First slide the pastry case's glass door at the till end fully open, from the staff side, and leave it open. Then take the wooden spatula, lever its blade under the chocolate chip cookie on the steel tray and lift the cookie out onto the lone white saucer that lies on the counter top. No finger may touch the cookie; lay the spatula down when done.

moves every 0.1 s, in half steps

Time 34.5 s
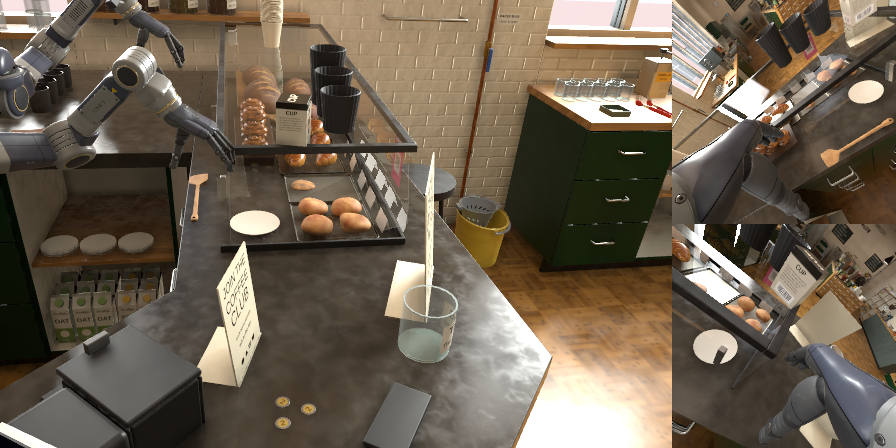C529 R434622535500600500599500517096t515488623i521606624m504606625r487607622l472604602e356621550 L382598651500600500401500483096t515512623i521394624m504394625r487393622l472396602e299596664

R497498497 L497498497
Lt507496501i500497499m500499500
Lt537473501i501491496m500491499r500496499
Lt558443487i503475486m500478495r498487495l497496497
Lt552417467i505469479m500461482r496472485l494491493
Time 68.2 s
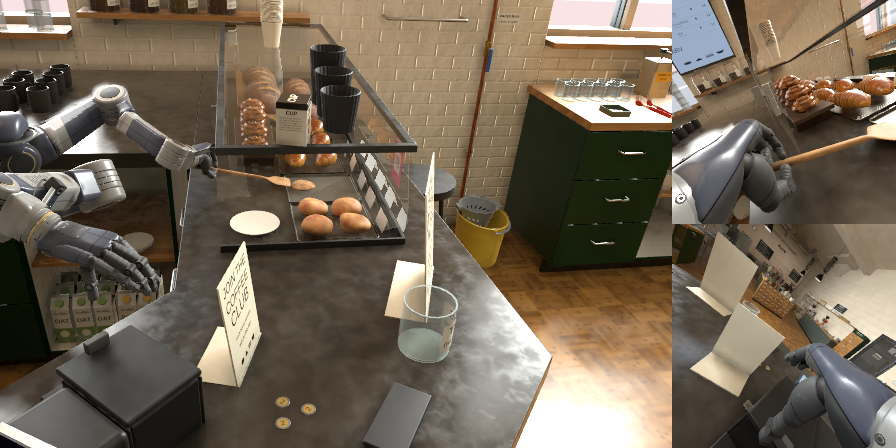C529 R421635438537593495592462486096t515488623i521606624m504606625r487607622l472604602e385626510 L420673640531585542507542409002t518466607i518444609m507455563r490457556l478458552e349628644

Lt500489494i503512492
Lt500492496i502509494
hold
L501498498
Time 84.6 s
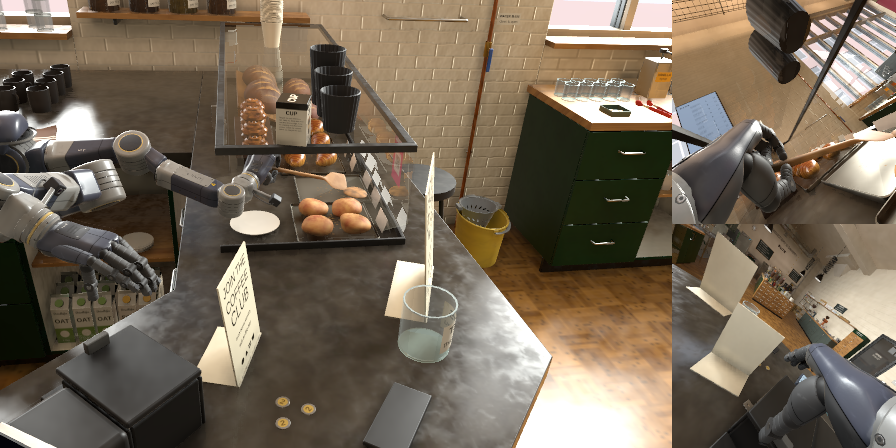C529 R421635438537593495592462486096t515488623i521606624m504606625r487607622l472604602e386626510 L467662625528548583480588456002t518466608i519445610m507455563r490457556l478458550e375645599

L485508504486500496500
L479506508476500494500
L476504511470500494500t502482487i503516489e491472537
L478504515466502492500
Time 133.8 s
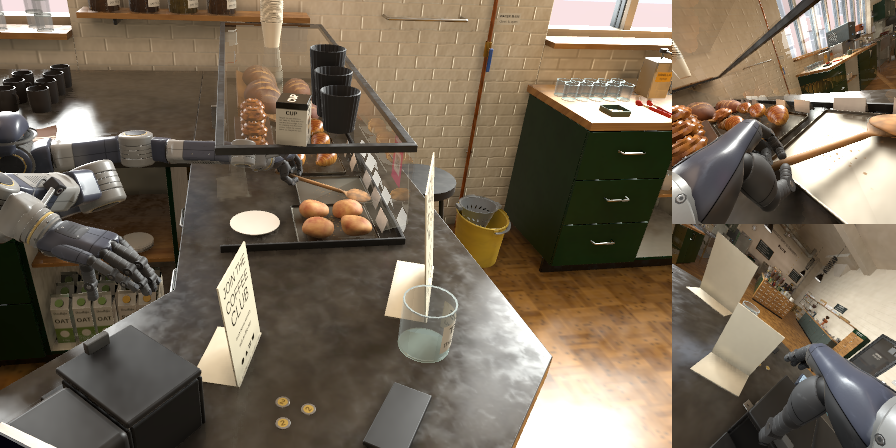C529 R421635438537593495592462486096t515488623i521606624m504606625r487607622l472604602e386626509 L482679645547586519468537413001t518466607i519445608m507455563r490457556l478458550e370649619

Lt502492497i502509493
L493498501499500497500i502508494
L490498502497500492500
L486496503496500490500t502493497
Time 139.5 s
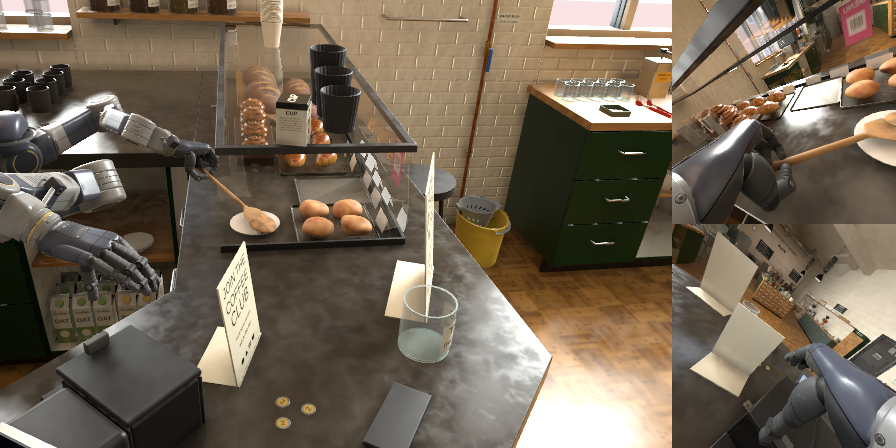C529 R421635438537593495592462486096t515488623i521606624m504606625r487607622l472604602e386626510 L421666614534594505434528430001t518466607i519445608m507455562r490457555l478458550e338638654

L478494515501500503500
L478498515
L480498516
L478498515502500501500
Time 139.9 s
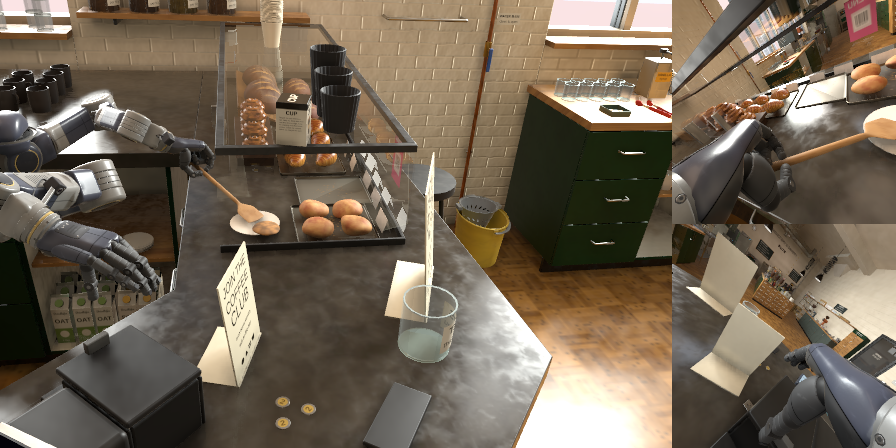C529 R421635438537593495592462486096t515488623i521606624m504606625r487607622l472604602e386626510 L416666617533594506434528431001t518466607i519445608m507455562r490457555l478458550e334638657

L479498513
L479498513t502484490i503514490
L478500515t501487493i502511493
L478500515
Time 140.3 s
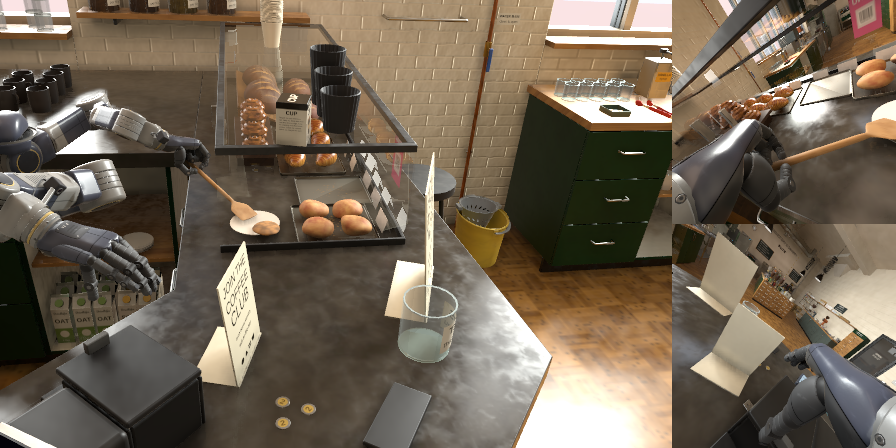C529 R421635438537593495592462486096t515488623i521606624m504606625r487607622l472604602e386626510 L412666621533594506433528431001t518466607i519444608m507455562r490457555l478458550e329638659

L478498515e477498508
L481498514t501489494i501510493
L485498511t501491495i500509494
L489498506t501489494i500511493
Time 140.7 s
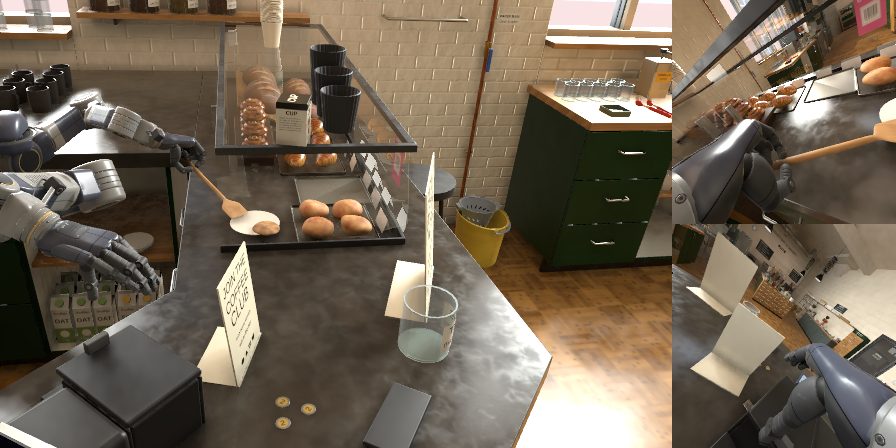C529 R421635438537593495592462486096t515488623i521606624m504606625r487607622l472604602e386626510 L408666623533594506433528431001t518466607i519444608m507455562r490457555l478458550e324639661

Lt502487493i501512492
hold
Li497512491
Lt503485492
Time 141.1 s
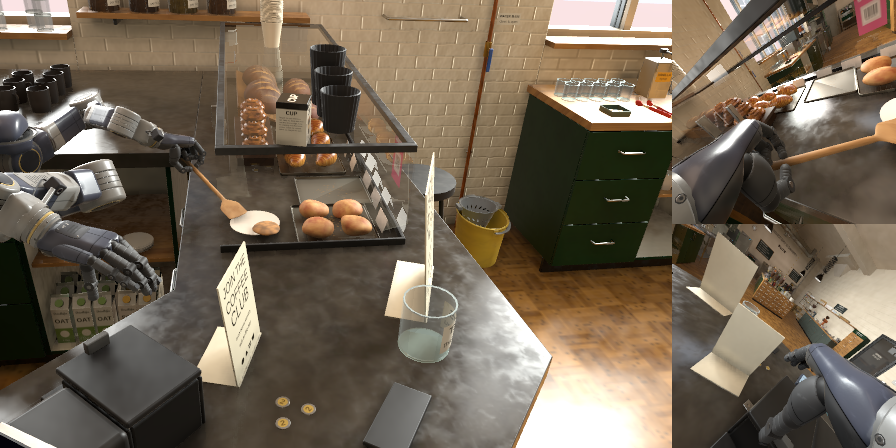C529 R421635438537593495592462486096t515488623i521606624m504606625r487607622l472604602e386626510 L408666624533594506433528431002t517466607i521444608m507455562r490457555l478458550e323639661

Lt503486492
Lt503487493i501512492
hold
Lt503488494i501511493
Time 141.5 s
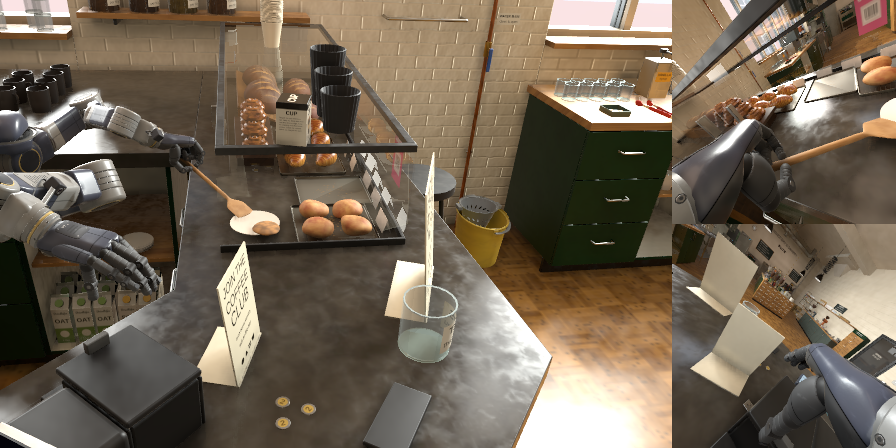C529 R421635438537593495592462486096t515488623i521606624m504606625r487607622l472604602e386626510 L408666624533594506433528431001t518466607i519444608m507455562r490457555l478458550e324639661

Lt502491496i502508495
hold
L498494495502500496500
L497488488505500489500
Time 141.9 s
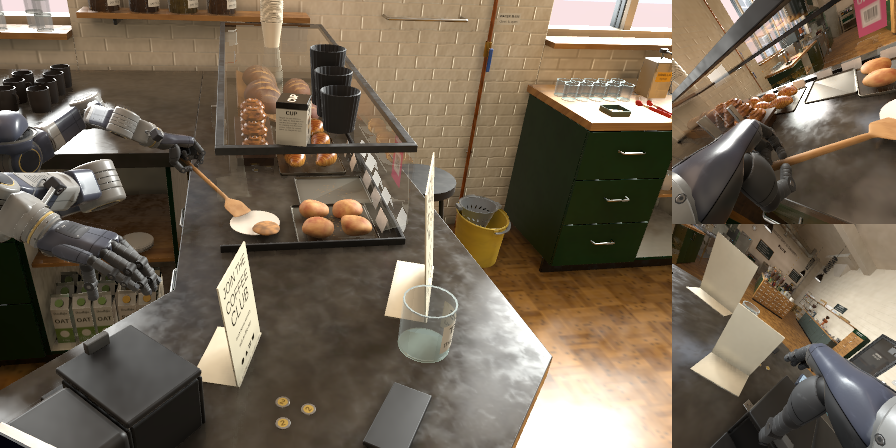C529 R421635438537593495592462486096t515488623i521606624m504606625r487607622l472604602e386626510 L408665623535594507434530431001t518466607i520444608m507455562r490457555l478458550e324638661

L501482477507498483500
L508478462510496482500
L514480452513496486500
L522488448512496492500
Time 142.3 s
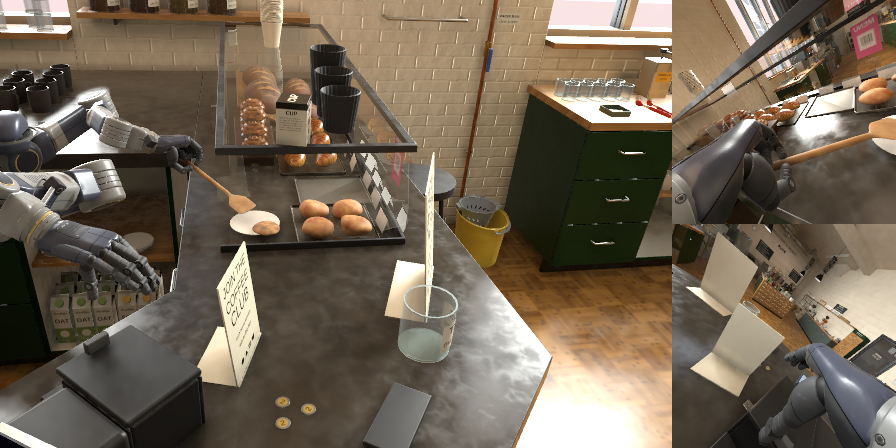C529 R421635438537593495592462486096t515488623i521606624m504606625r487607622l472604602e386626510 L411661615545588516440543432001t518466607i520444608m507455562r490457555l478458550e332636657

L527492446511496494500
L527492446510496496500
L527492446510496496500
L527492446510496496500
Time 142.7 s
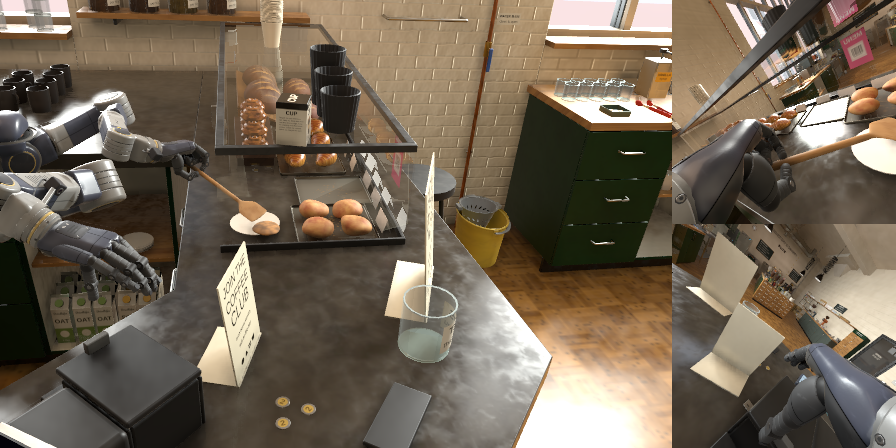C529 R421635438537593495592462486096t515488623i521606624m504606625r487607622l472604602e386626510 L418660603547585524443550434001t518466607i520444608m507455562r490457555l478458550e347633647

L527492446512496497500
L527492446512496497500e553484436
L526492448511496494500e546486437
L523494451511496494500e540494441
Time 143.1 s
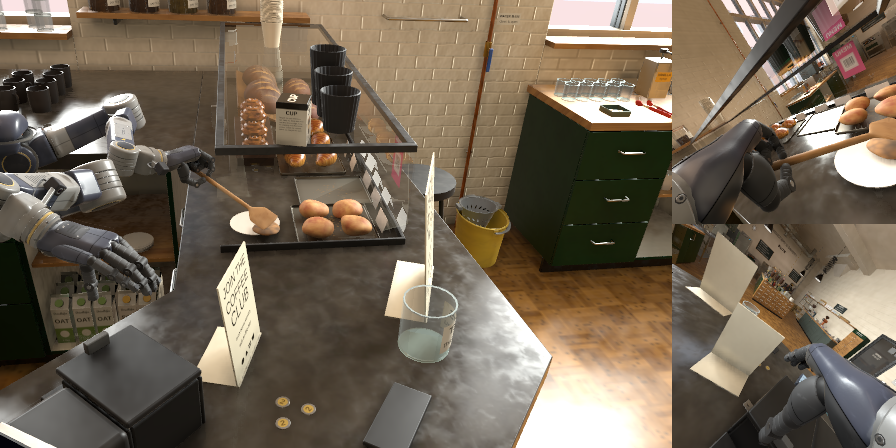C529 R421635438537593495592462486096t515488623i521606624m504606625r487607622l472604602e386626510 L425658592548581534447558438001t518466607i520444608m507455562r490457555l478458550e359630633

L520494458509496495500e532494446
L515494470505498498500e521496461
L508496482503500499500
hold
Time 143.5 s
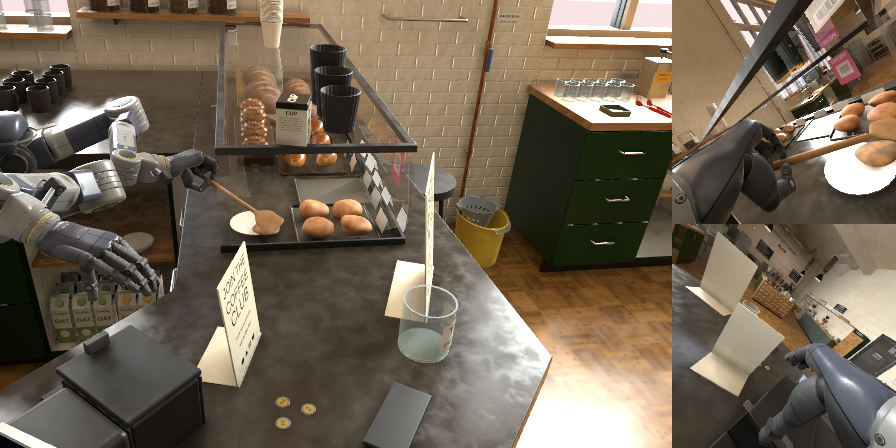C529 R421635438537593495592462486096t515488623i521606624m504606625r487607622l472604602e386626510 L428657586549579538449561439001t518466607i520444608m507455562r490457555l478458550e365629624

hold
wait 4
L497500501
hold
L497500501
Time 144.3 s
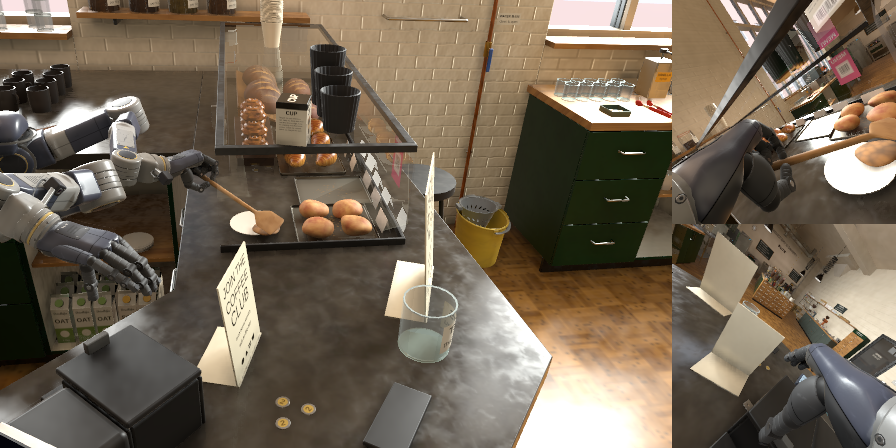C529 R421635438537593495592462486096t515488623i521606624m504606625r487607622l472604602e386626510 L428657586549579538449561439001t518466607i520444608m507455562r490457555l478458550e365629624

L497500501
hold
L497498501502500501500
L501496503504498506500
L507494505508496512500
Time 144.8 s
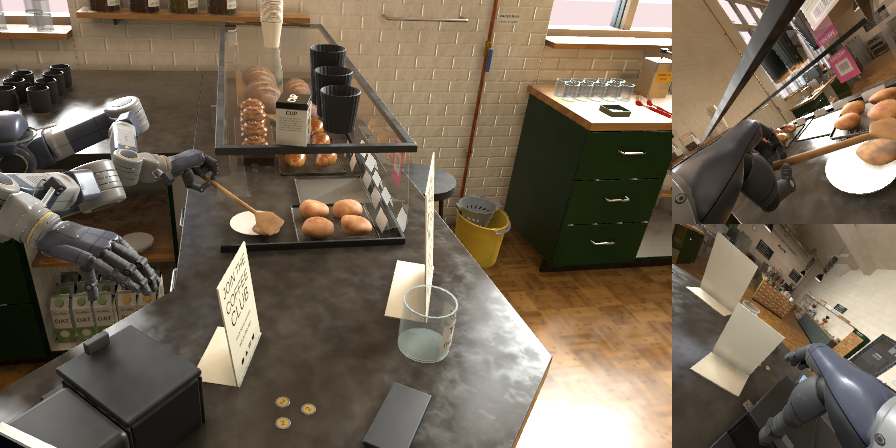C529 R421635438537593495592462486096t515488623i521606624m504606625r487607622l472604602e386626510 L429657587546579540447560440001t518466607i520444608m507455562r490457555l478458550e365629624

L509492504509496515500
L507492503508498517500
L501494507506498511500
L493496512504498506500
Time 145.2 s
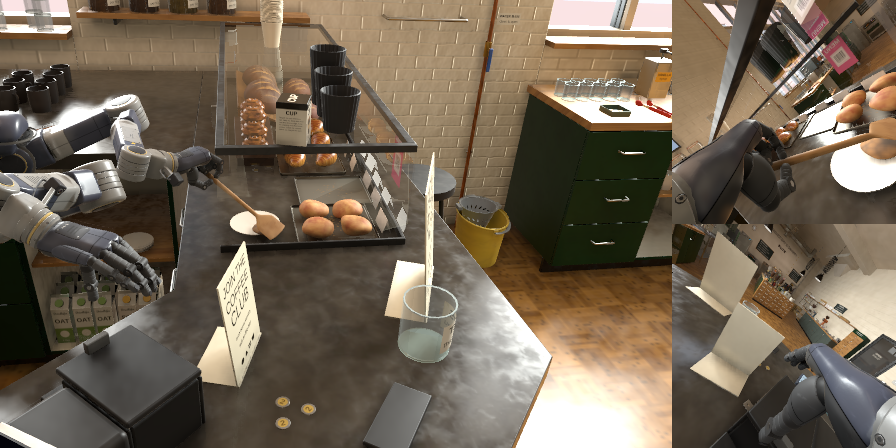C529 R421635438537593495592462486096t515488623i521606624m504606625r487607622l472604602e386626510 L430656588537581545443558442001t518466607i520444608m507455562r490457555l478458550e365627621

L487498516
L487498516
L487498514
L486498513
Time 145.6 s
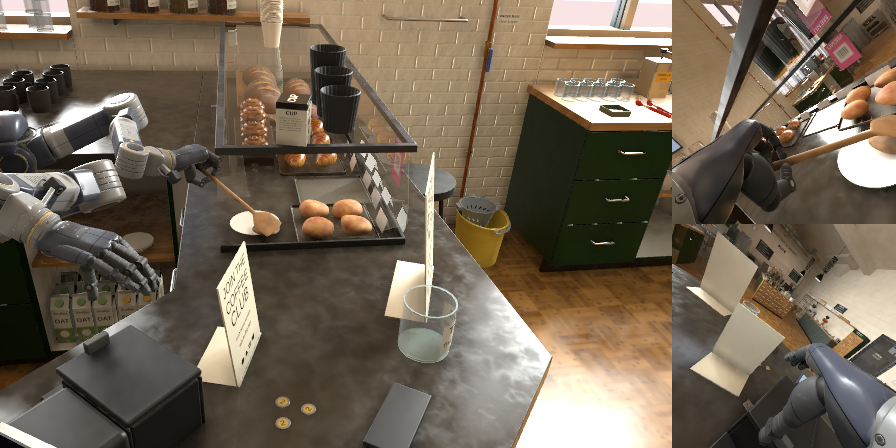C529 R421635438537593495592462486096t515488623i521606624m504606625r487607622l472604602e386626509 L427656591536581546442558443001t519466607i520444608m507455562r490457555l478458550e364627624

L486500513
L486500513e491492511
L487498514e491492511
L488498512
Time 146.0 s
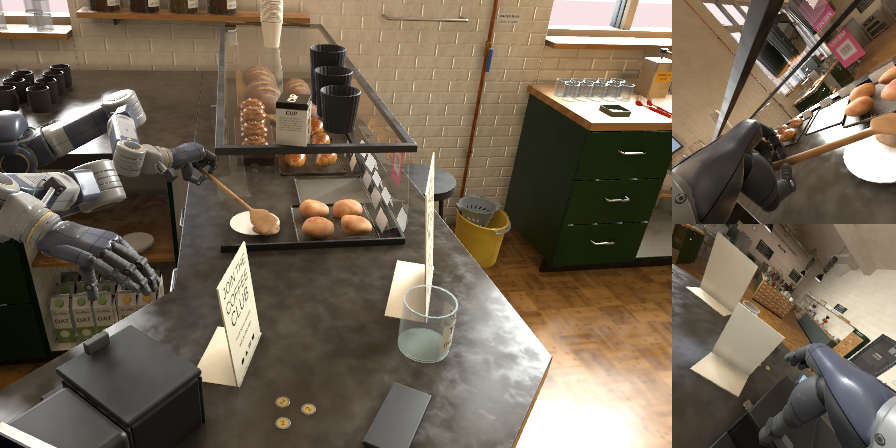C529 R421635438537593495592462486096t515488623i521606624m504606625r487607622l472604602e386626510 L425656594536581546442558443001t519466607i520444608m507455562r490457555l478458550e362625627

L487498514
L486498513
L486498513
L488500512
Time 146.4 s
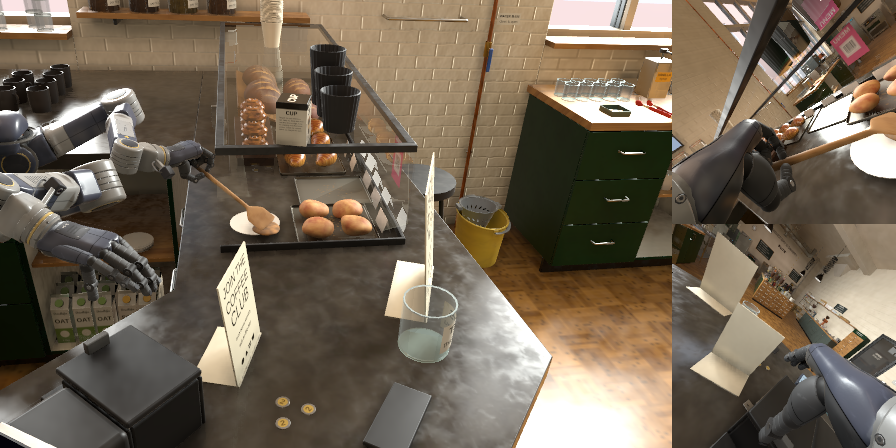C529 R421635438537593495592462486096t515488623i521606624m504606625r487607622l472604602e386626510 L422656597536581546442558442001t519466607i520444608m507455562r490457555l478458550e360625630

L492500508
hold
hold
L502488490504502495500
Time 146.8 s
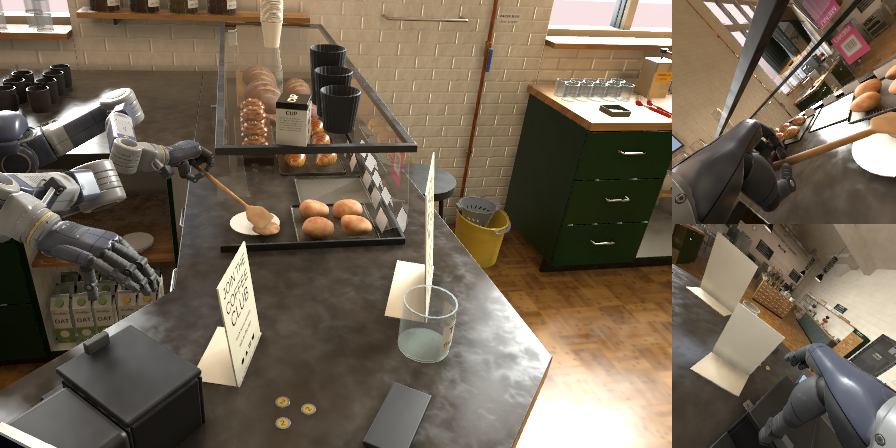C529 R421635438537593495592462486096t515488623i521606624m504606625r487607622l472604602e386626510 L422656598536581546442558443001t519466607i520444608m507455562r490457555l478458550e359626631

L507480479508502491500
L513480471514504493500
L518482462519504497500
L522482459520504498500e519480450
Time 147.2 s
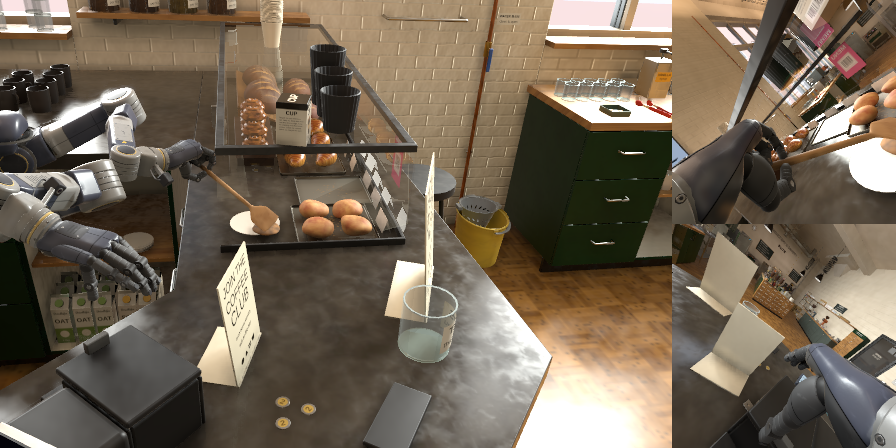C529 R421635438537593495592462486096t515488623i521606624m504606625r487607622l472604602e386626510 L426652591541573554443567452001t519466607i520444608m507455562r490457555l478458550e363623624

L522482464522506499500
L518486473520504504500
L515490480516502509500
L512492488511502509500
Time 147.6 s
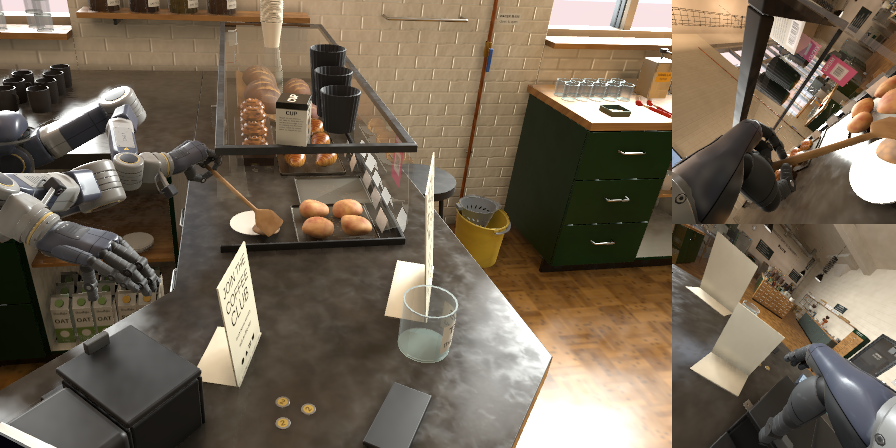C529 R421635438537593495592462486096t515488623i521606624m504606625r487607622l472604602e386626510 L430649585539567563439570463001t519466607i520444608m507455562r490457555l478458550e365620615

L508494492508502508500
L502496496
hold
L497500501500500500500
Lt501492497i501509494
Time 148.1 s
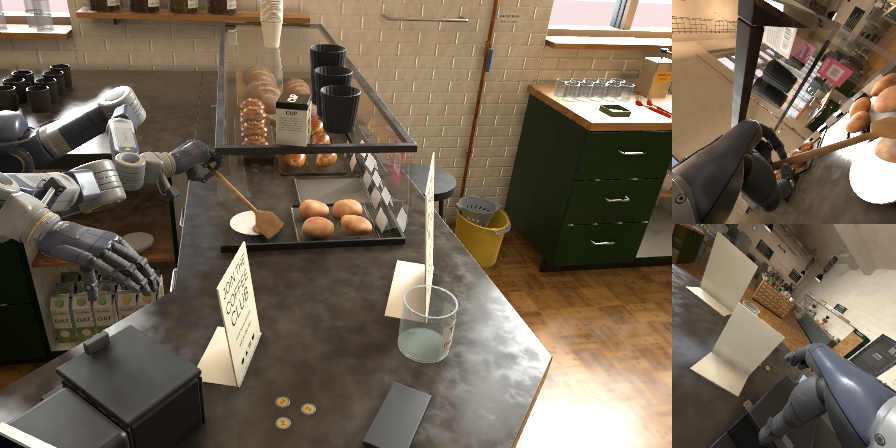C529 R421635438537593495592462486096t515488623i521606624m504606625r487607622l472604602e386626510 L431648584538566565437570465001t519466607i520444608m507455562r490457555l478458550e366620614

hold
L495500507
L491502511
L489502515
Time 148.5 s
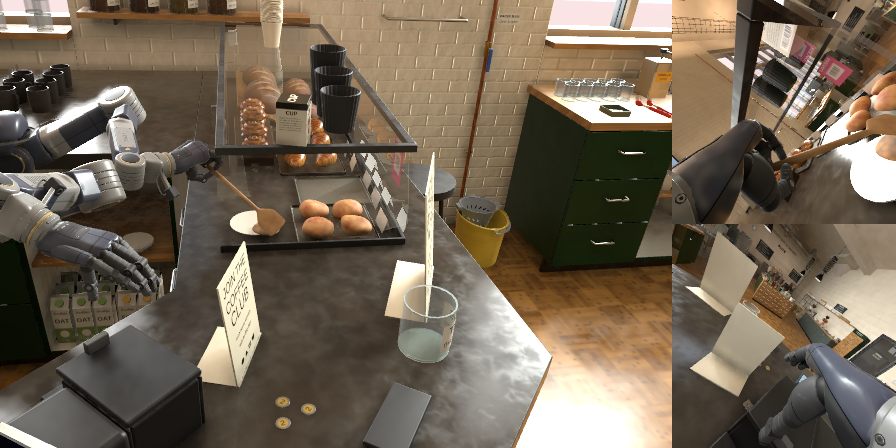C529 R421635438537593495592462486096t515488623i521606624m504606625r487607622l472604602e386626510 L431649585538566565437570465001t518466607i519444608m507455562r490457555l478458550e366620615

L489502515
L489502515
L490504513
L492504514
